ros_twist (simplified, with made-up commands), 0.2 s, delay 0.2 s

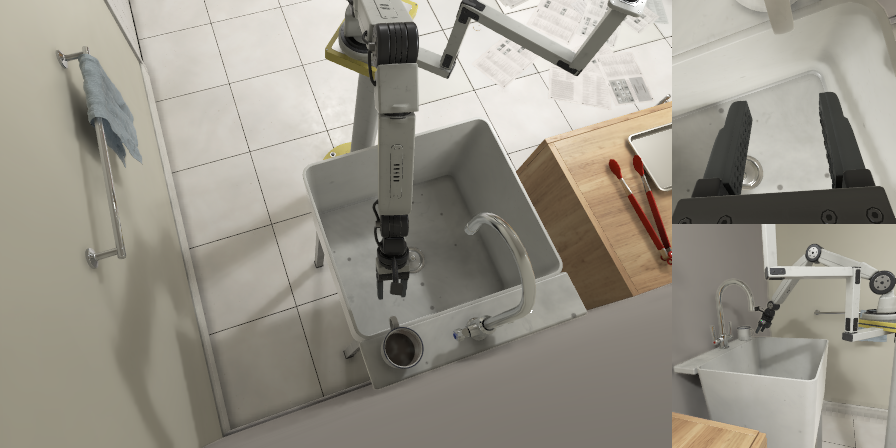R 661 340 925, 50 32 -80, 54 -84 0, 42. Camera 918 296 1943, -32 -13 -94, -45 89 3

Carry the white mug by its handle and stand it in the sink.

twist: {linear: {x: 0.057, y: 0.016, z: 0.035}, angular: {x: 0.01, y: -0.03, z: 0.47}}
gripper: {position: 0.042}
